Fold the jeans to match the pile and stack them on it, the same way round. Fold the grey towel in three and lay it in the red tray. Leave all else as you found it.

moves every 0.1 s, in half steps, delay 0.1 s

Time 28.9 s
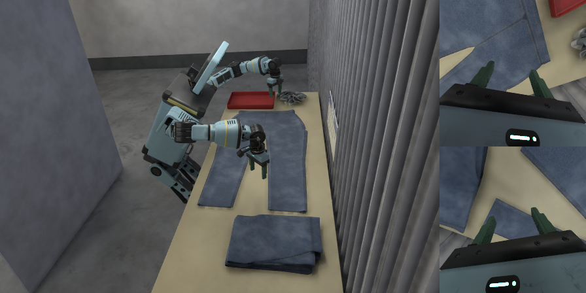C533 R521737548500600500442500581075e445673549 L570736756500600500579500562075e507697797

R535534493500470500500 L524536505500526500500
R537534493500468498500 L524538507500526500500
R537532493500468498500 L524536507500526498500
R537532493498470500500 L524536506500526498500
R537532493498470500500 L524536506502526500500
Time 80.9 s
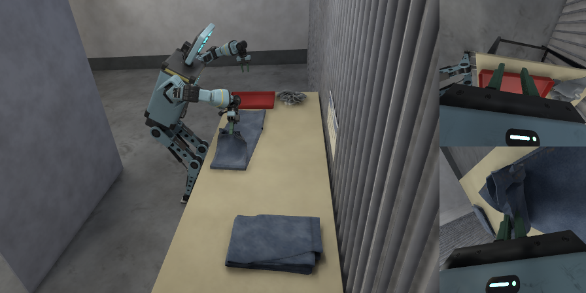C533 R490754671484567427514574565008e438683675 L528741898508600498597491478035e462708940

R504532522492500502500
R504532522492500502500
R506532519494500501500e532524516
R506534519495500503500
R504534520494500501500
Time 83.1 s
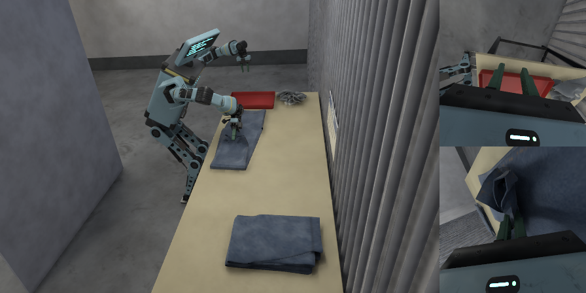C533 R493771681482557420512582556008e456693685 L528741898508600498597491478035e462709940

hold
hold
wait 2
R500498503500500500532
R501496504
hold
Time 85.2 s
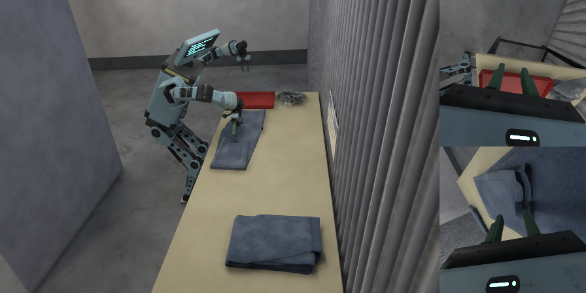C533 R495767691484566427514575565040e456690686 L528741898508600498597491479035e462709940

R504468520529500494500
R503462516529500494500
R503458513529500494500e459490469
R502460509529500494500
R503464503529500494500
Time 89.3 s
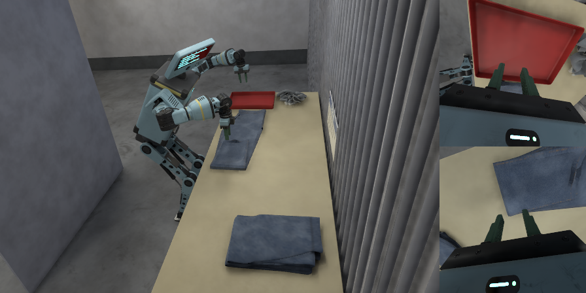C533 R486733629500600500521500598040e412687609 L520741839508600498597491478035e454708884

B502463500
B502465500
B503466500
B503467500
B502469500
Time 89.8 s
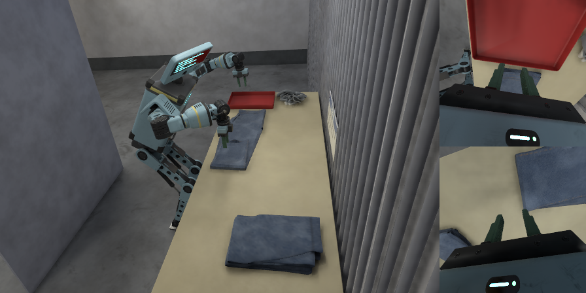C533 R483733609500600500521500598040e409687590 L517741820508600498597491478035e451708864

B501471500
B501474500
B502477500
B502479500
B501482500
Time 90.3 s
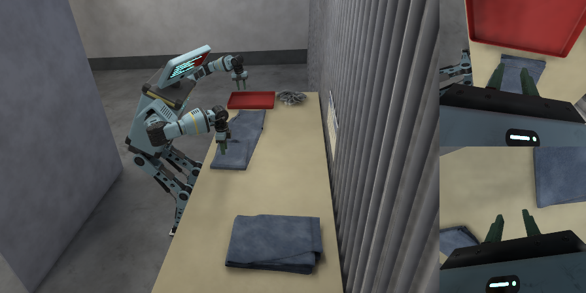C533 R481733594500600500521500598040e407687574 L515740805508600498597491478035e449708849

R500500500 B501485500
B501488500
B500491500
B500494500
hold
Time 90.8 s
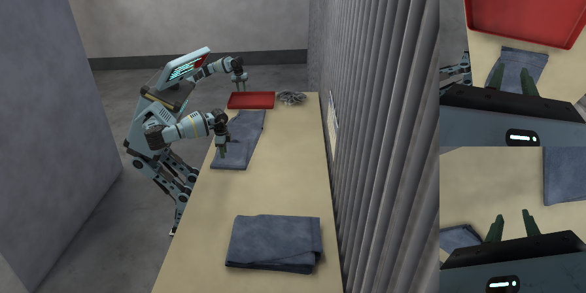C533 R480733587500600500521500598040e406687567 L514741798508600498597491478035e448708841

hold
hold
E507500
E530499
E561497
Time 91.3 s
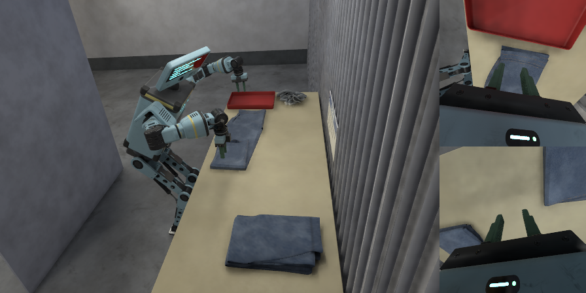C533 R480733587500600500521500598040e406687566 L514741798508600498597491478035e448708841

E587495
E596494
E582495
E552497
hold
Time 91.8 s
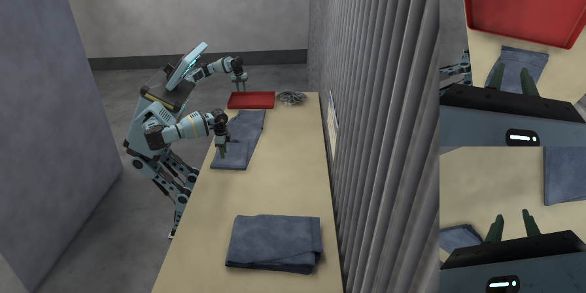C533 R480733587500600500521500598040e406687566 L514741798508600498597491478035e448708841

hold
hold
hold
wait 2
L502504500500492500531
L505508497500484502500
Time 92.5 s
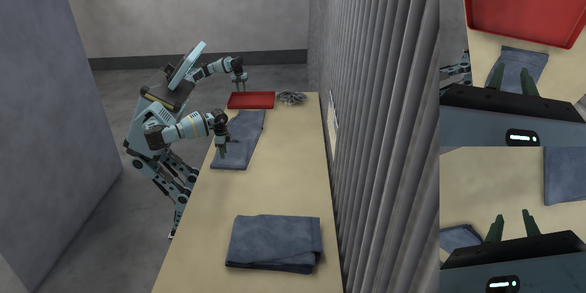C533 R480733587500600500521500598040e406687566 L514741798508600498597491478035e448708841

L509514496498476502500
L511516496498470502500
L511518496498466502500
L511518494498466502500
L511518494496466503500
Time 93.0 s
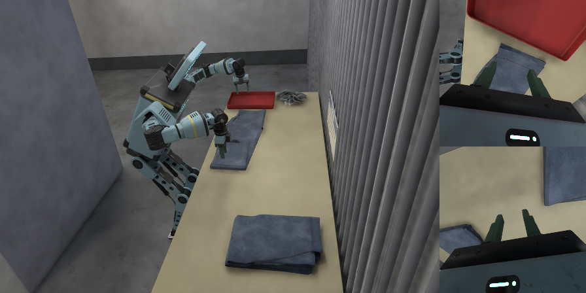C533 R480733587500600500521500598040e406687566 L516744797507600498600493502066e450710839

L513518493496466503500
L513518493498468502500
L511518494498468502500
L511516496498466502500
L511516496498466502500
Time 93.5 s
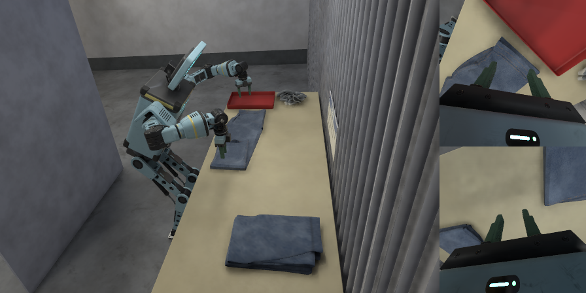C533 R480733587500600500521500598040e406687566 L520750795504600498593497537066e454712837

L511518494498466502500
L511518494498466502500
L513518493498466502500
L513518493498466502500e513500491
L511518494496466503500e509496494
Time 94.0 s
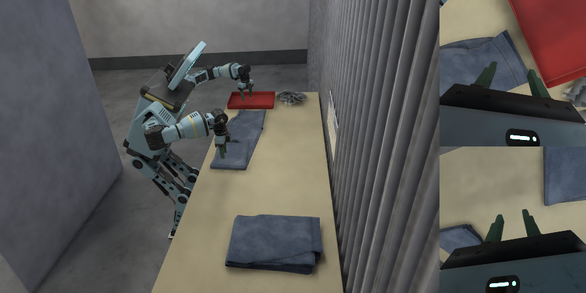C533 R480733587500600500521500598040e406687566 L523754794502600498578500563066e457713835

L511516496496468503500e507504494
L511518496498468502500e511508492
L513518493498466502500
L513518493498466502500
L511518494498466502500
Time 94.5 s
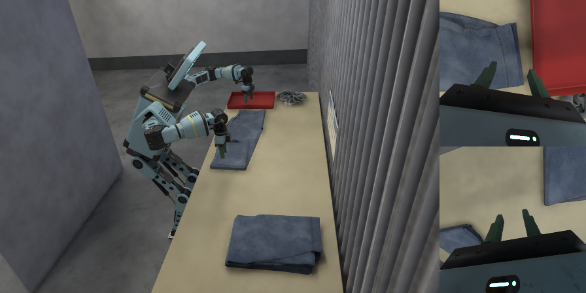C533 R480733587500600500521500598040e406687566 L526759792500600496554503584066e460714833

L511518494498466502500
L511516494498468502500
L509512496498474502500
L507510496498482502500
hold
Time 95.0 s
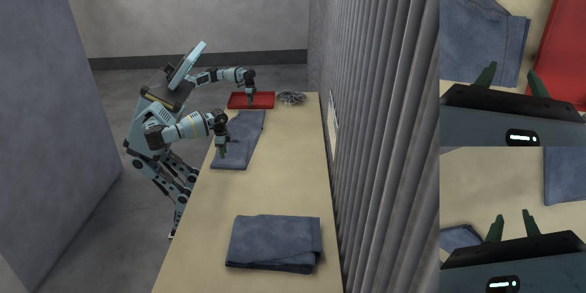C533 R480733587500600500521500598040e406687566 L529763790499600494526506596066e462716831

L500502500500498500500
hold
hold
L502528500
L504556497
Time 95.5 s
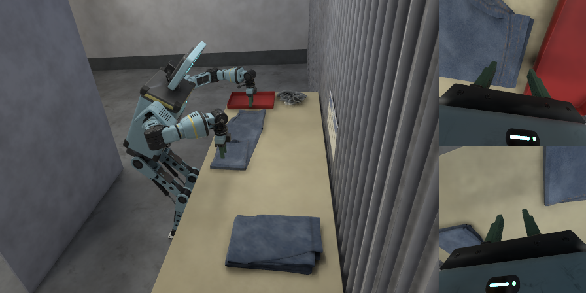C533 R480733587500600500521500598040e406687566 L530764790498600494522506597066e463716831

L505568497
L504560497e500512498
L502538498
hold
hold
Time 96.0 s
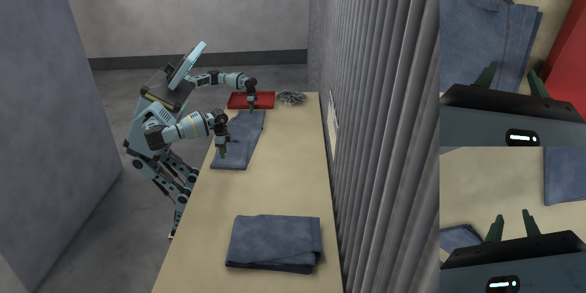C533 R480733587500600500521500598040e406687566 L531779790498600494522506597066e463720830

hold
L500502500
L500504500
L500506500
L500506500
L500506500
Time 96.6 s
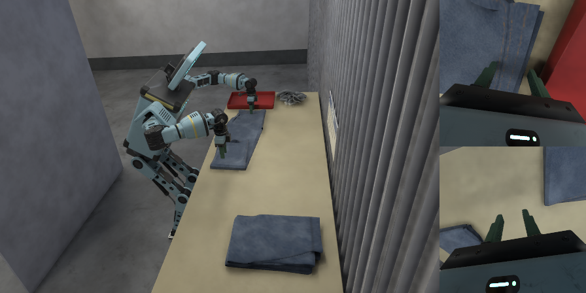C533 R480733587500600500521500598040e406687566 L530780790498600494522506597066e463721830

L500506500
L500506498
L500508498
L500508500
L500508500
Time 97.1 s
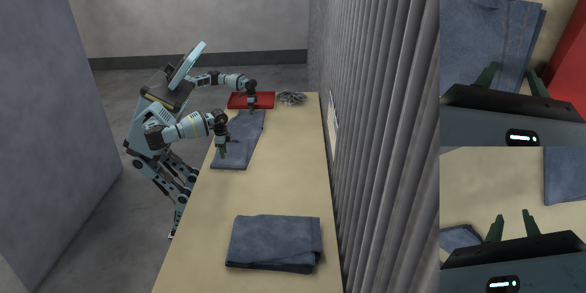C533 R480733587500600500521500598040e406687566 L531782789499600494522506597066e463721829

L500508500
hold
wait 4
L500508500502498500500
hold
L500508498502500500494
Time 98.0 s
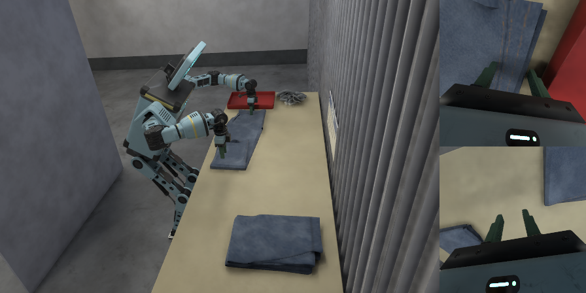C533 R480733587500600500521500598040e406687566 L530782789499600493522507597065e463721829

L499508496500500500500
L499508496500498500494
L499508494
L499508496500500500493
L499508494
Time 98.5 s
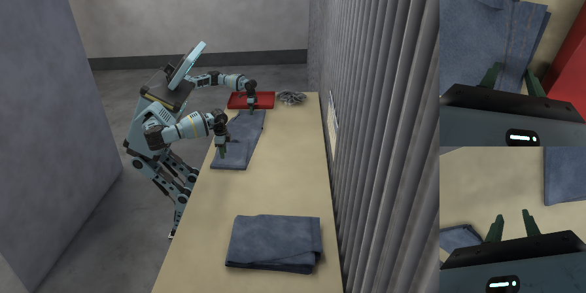C533 R480733587500600500521500598040e406687566 L530782788499600492521508597048e463722829

L499508496500500502494
L499508494
L499508496498500500494
L497508495
L497508495498500500493
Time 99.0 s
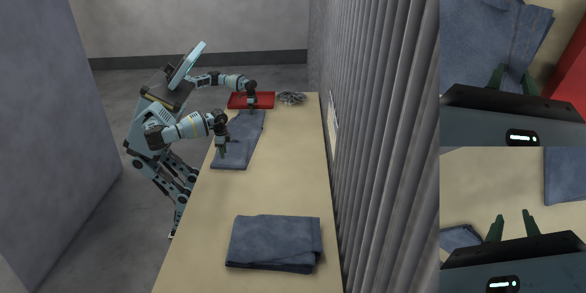C533 R480733587500600500521500598040e406687566 L530782786498599490522510597036e463722829

L499508494496500501500
L499508496496500501493
L499506494496500503500
L497508495496500503493
L496508493494500501500
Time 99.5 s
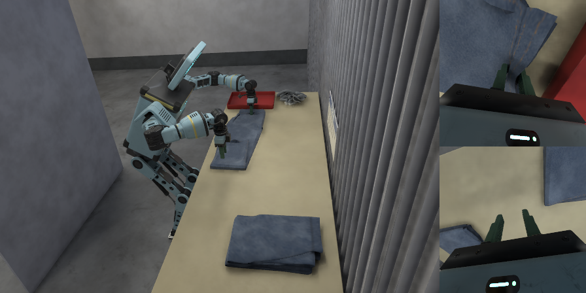C533 R480733587500600500521500598040e406687566 L530782784497599486521514597019e463722829

L496506493496500501490
L498506490498500502490
L498508488498500502494
L499508494500500500494
L498508498500500500495
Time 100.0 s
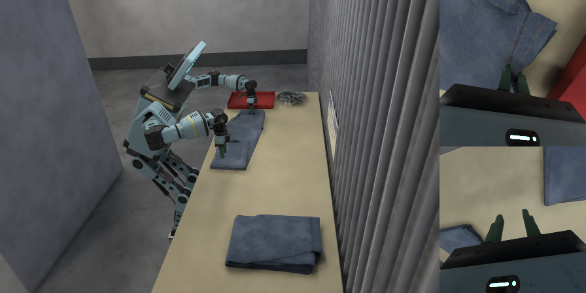C533 R480733587500600500521500598040e406687566 L529781782497599483521517596010e463722829

L498508498500500502495
L498508498500500502495
hold
hold
hold
L500492498502500500500
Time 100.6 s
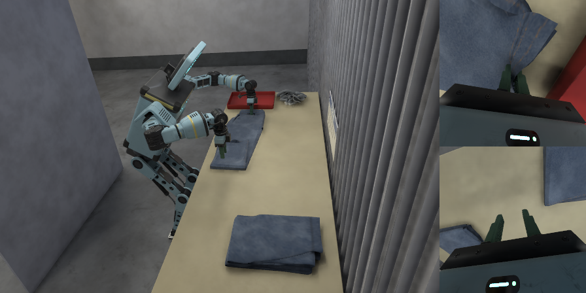C533 R480733587500600500521500598040e406687566 L529781782497599484521517596009e463722829

L497482496
L497468495504500501500
L496456493506502501500
L498448488506502499500
L497448486506500499500
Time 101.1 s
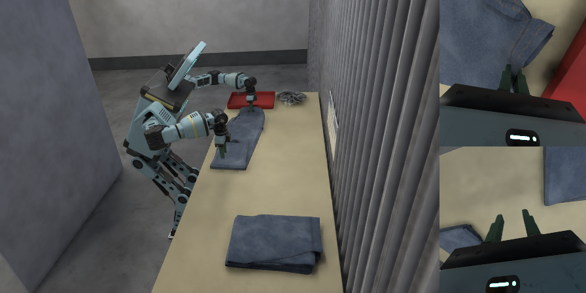C533 R480733587500600500521500598040e406687566 L528773781497599488522513597009e464721829

L497448486510500498500
L497450484514500497500
L496452482516500497500
L496452480516500497500
L496452478516500497500
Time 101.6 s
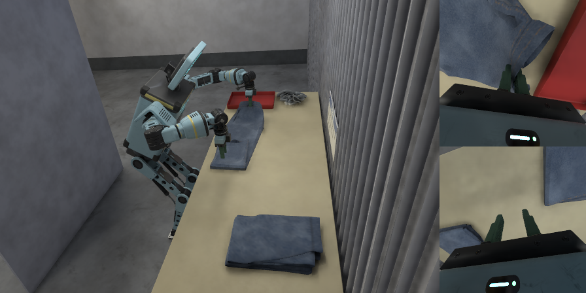C533 R480733587500600500521500598040e406687566 L527760777500600499522501598009e467717826

L495454475516500497500e524474477
L494456473516500497500
L494456473516500497500e522472475
L494460471516500497500e525466471
L494460469518500496500e526460466
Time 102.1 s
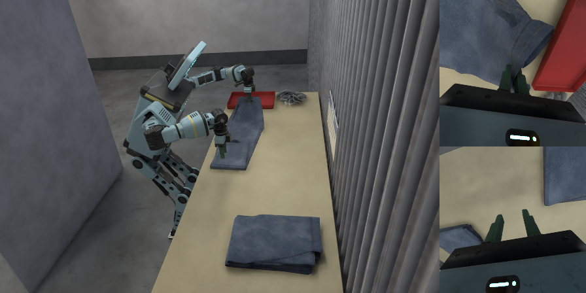C533 R480733587500600500521500598040e406687566 L526747770503599514522486597008e474710820

L493462467520500496500e523458465
L493462465518500496500e521452463
Re498496500 L492466463518500496500e521456461
L492468463518500496500e520460457
Re500504500 L492468461516500497500e519454453
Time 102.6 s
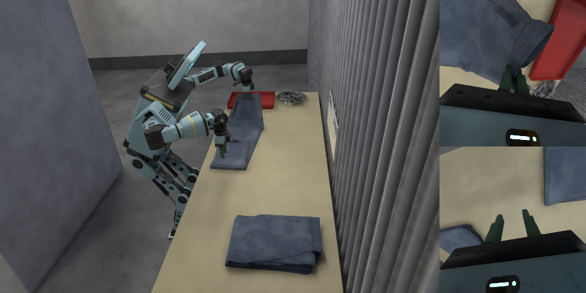C533 R480733587500600500521500598040e406687566 L524738760506595530521469593008e480699810

L494468460516500497500e513452454
L493478467514500497500e510462459
L495482476507500496500e505470473
L498492488504500499500
hold
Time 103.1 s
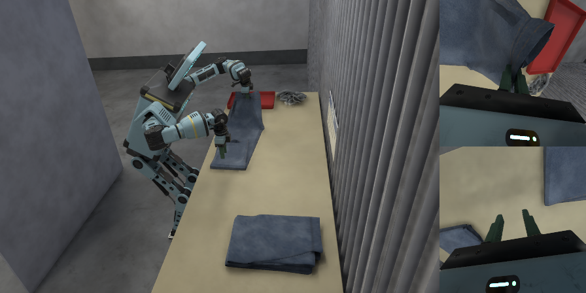C533 R480733587500600500521500598040e406687566 L522731752509591541520458589008e483688799

hold
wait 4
B500499500
B500496500
B500492500
B500488500
